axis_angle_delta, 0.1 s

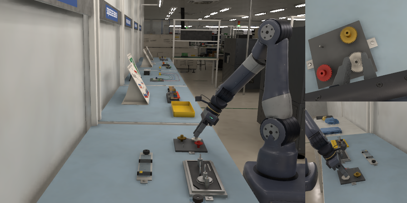R 358 -202 47, 52 1 -85, 1 -100 0, 24. Camera 454 1160 481, 8 -97 -21, -100 -8 2

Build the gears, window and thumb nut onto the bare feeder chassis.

position: 0.0 0.1 -0.6; rotation: -0.94 -0.34 -0.03 0.1
